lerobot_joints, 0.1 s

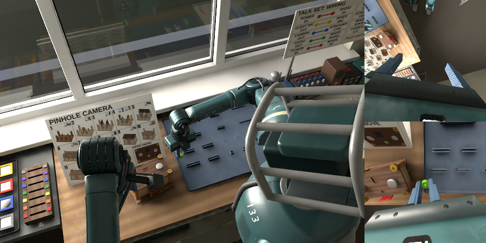R joints 38 60 -55 106 -116 85 82, 405 -310 126, 0 1 -100, -67 -74 -1, 18. L joints 122 34 -79 93 -60 115 -112, 390 146 566, 0 0 -100, 0 100 0, 110. Torso joints 499. Base. Camera 171 393 1226, 19 -60 -77, -96 -28 -2
{"right_j1.pos": 38.0, "right_j2.pos": 59.7, "right_j3.pos": -54.6, "right_j4.pos": 106.4, "right_j5.pos": -115.7, "right_j6.pos": 85.2, "right_j7.pos": 81.6, "right_grip.pos": 16, "left_j1.pos": 121.7, "left_j2.pos": 34.4, "left_j3.pos": -79.1, "left_j4.pos": 93.1, "left_j5.pos": -59.7, "left_j6.pos": 115.3, "left_j7.pos": -111.7, "left_grip.pos": 100, "t1.pos": 498.6, "forward.pos": 0.0, "left.pos": 0.0, "turn_left.pos": 0.0}

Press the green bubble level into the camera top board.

{"right_j1.pos": 43.3, "right_j2.pos": 49.6, "right_j3.pos": -56.0, "right_j4.pos": 100.8, "right_j5.pos": -118.5, "right_j6.pos": 90.5, "right_j7.pos": 84.5, "right_grip.pos": 0, "left_j1.pos": 121.7, "left_j2.pos": 34.4, "left_j3.pos": -79.1, "left_j4.pos": 93.1, "left_j5.pos": -59.7, "left_j6.pos": 115.3, "left_j7.pos": -111.7, "left_grip.pos": 100, "t1.pos": 498.6, "forward.pos": 0.2, "left.pos": 0.0, "turn_left.pos": 0.0}
